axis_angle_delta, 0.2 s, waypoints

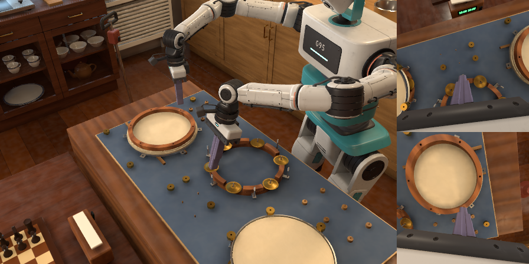R 575 -246 102, -1 0 -100, -12 -99 0, 0. L 589 142 103, 26 3 -97, 12 -99 0, 0. Base. Camera 903 985 953, -24 -75 -62, -94 34 -5

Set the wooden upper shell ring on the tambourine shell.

right position: 2.0 -2.4 -0.4; rotation: -0.03 -0.24 -0.97 2.1
left position: 3.1 -4.7 -0.2; rotation: 0.00 -0.59 -0.81 6.8; gripper: 0.0
base: 0.0 0.0 0.0
